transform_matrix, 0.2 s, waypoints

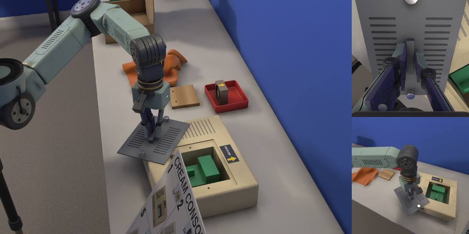R 595 -128 886, 0 0 -100, 80 -60 0, 11. Camera 436 -1158 1706, 17 78 -60, 97 -24 -4
matrix: 0.595 0.803 -0.004 0.595 0.803 -0.595 0.001 -0.128 -0.001 -0.004 -1.000 0.886; gripper: 0.011

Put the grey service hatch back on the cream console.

matrix: 0.596 0.803 -0.004 0.595 0.803 -0.596 0.001 -0.128 -0.002 -0.004 -1.000 0.896; gripper: 0.006
